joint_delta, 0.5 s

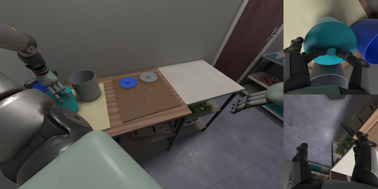R joints 135 19 -124 94 -71 41 68, 544 -126 303, 0 0 -100, 0 100 0, 126, tips 0 -75 145, 23 74 147, 0 74 147, -23 74 147. L joints 22 135 -71 100 -41 29 -5, 147 745 175, -1 8 -100, -10 99 8, 21, tips 0 21 131, 23 -78 145, 0 -17 132, -23 -77 145. Torso joints 720. Base. Head 40 45. Camera 116 56 629, 54 45 -71, 64 -77 0

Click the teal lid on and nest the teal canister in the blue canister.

R499499500499500500500500t500500500i500500500m500500500r500500500 L511515494527501491506485t500483490i500499500m500525480r500500500 B505509500 E499500
